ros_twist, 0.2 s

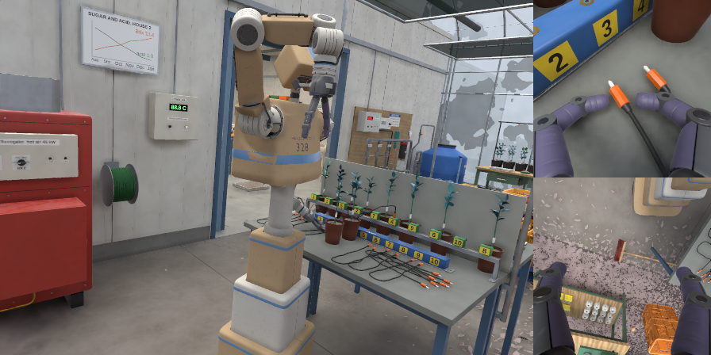R 274 -365 582, 0 0 -100, 0 100 0, 126, tips 0 -74 146, 0 74 147. L 7 549 3, 74 35 -57, 43 -90 0, 27, tips 0 22 130, 0 -22 130. Base. Camera 648 -1255 625, -49 85 -18, 85 52 9

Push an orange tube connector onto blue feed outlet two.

right_twist: {linear: {x: 0.000, y: 0.000, z: 0.000}, angular: {x: 0.00, y: 0.00, z: 0.00}}
right_gripper: {position: 0.126}
right_thumb: {thumb_x: 0.000, thumb_y: 0.000, thumb_z: 0.000}
right_index: {index_x: 0.000, index_y: 0.000, index_z: 0.000}
left_twist: {linear: {x: 0.000, y: 0.000, z: 0.000}, angular: {x: 0.00, y: 0.00, z: 0.00}}
left_gripper: {position: 0.017}
left_thumb: {thumb_x: 0.000, thumb_y: -0.028, thumb_z: 0.000}
left_index: {index_x: 0.000, index_y: 0.026, index_z: -0.001}
cmd_vel: {linear: {x: 0.000, y: 0.000}, angular: {z: 0.00}}
